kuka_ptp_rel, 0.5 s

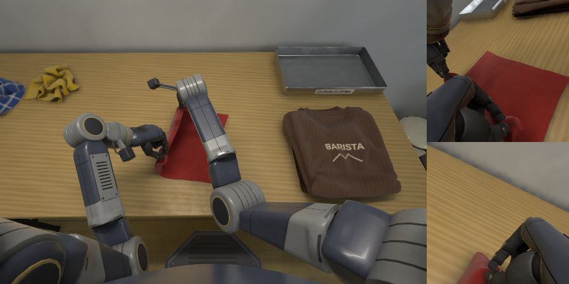R joints -50 45 33 56 -29 -55 32, 604 116 889, 4 25 -97, 100 -5 3, 0, tips 16 31 124, 18 46 124, 7 45 63, -10 43 56, -22 42 51. L joints -14 6 32 107 35 -100 -45, 393 162 892, -16 -18 -97, -74 67 0, 0, tips 17 -38 124, 16 -54 126, 6 -45 63, -10 -43 56, -22 -41 51. Torso joints 639. Base. Head 0 60. Camera 100 1 1483, 50 0 -87, 0 -100 0

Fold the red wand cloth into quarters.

R: PTP_REL {A1 1.32, A2 -6.86, A3 1.59, A4 11.86, A5 7.20, A6 -4.21, A7 -8.02}
L: PTP_REL {A1 -6.98, A2 -4.19, A3 -6.19, A4 3.88, A5 -1.74, A6 7.40, A7 10.68}
